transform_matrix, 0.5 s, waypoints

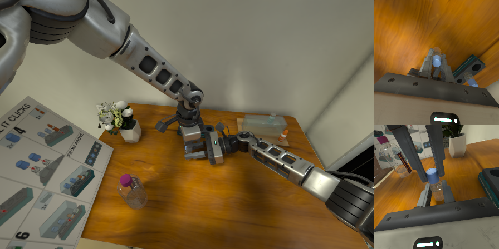R 446 21 37, -10 96 -26, 99 10 1, 26. L 446 21 81, 0 0 -100, 95 30 0, 21. Base. Camera 121 5 507, 71 4 -70, 6 -100 0
right matrix: -0.032 0.995 -0.095 0.446 0.258 0.100 0.961 0.021 0.966 0.006 -0.260 0.037; gripper: 0.026
left matrix: -0.301 0.954 0.001 0.446 0.954 0.301 -0.002 0.021 -0.002 0.001 -1.000 0.081; gripper: 0.021
base: 0.000 0.000 0.000

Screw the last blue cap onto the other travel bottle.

right matrix: -0.031 0.995 -0.095 0.446 0.258 0.100 0.961 0.021 0.966 0.006 -0.260 0.037; gripper: 0.000
left matrix: 0.528 0.849 0.001 0.447 0.849 -0.528 0.001 0.021 0.002 0.000 -1.000 0.080; gripper: 0.000
